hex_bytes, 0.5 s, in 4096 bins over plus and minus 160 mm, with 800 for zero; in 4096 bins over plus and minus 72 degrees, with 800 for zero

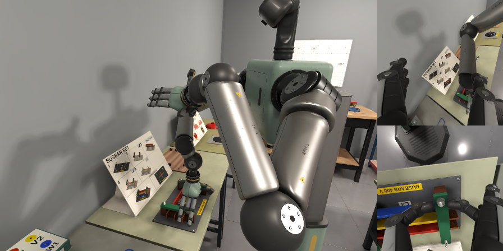R 20 647 797, -1 100 -5, -36 -5 -93, 21, tips 0 -19 128, 23 92 138, 0 20 130, -23 87 141. L -53 166 733, -39 37 84, 88 42 22, 126, tips 0 76 145, 23 -74 147, 0 -74 147, -23 -74 147. Base. Camera 1548, 0 31 95, 100 -1 0

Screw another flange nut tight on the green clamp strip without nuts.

8068067FF7FC85C1CAD1980080080080084C7B98007F48078008757A2800800800800800800000800800800800800800800800800800800800800800800
